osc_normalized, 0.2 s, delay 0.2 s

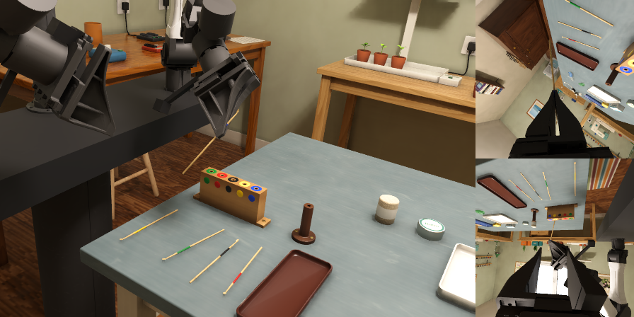R 282 -176 234, 32 79 -52, -92 40 3, 45. L 366 1 193, 72 -52 -45, 14 75 -64, 2. Camera 711 -583 453, -42 81 -41, 86 50 9

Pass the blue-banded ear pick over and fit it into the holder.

[0.000, 0.000, 0.000, 0.000, 0.000, 0.000, -0.19, 0.044, 0.078, 0.011, 0.141, -0.139, -0.087, 1.00]
